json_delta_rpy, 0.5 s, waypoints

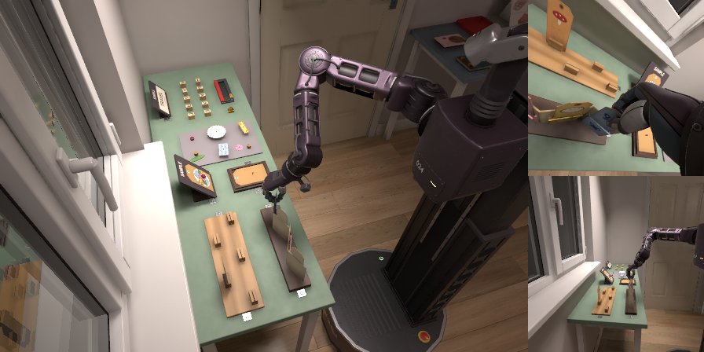R 470 -176 126, -6 4 -100, 94 -33 -7, 0, tips 13 33 104, 18 46 103, 3 45 103, -11 58 103, -24 60 92. Base. Camera 702 488 1056, -18 -62 -76, -96 28 0

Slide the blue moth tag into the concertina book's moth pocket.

{"arm": {"position": {"x": -0.2, "y": -10.9, "z": 73.7}, "rotation": {"roll": -0.1, "pitch": -0.2, "yaw": 2.6}, "grip": 0.26, "thumb": {"thumb_x": 0.0, "thumb_y": -10.5, "thumb_z": 0.0}, "index": {"index_x": 0.0, "index_y": 11.1, "index_z": 1.5}, "middle": {"middle_x": 0.0, "middle_y": 10.8, "middle_z": 1.3}, "little": {"little_x": 0.9, "little_y": -1.4, "little_z": 0.1}}, "base": {"forward": 0.0, "left": -0.1, "turn_left": 0.0}}
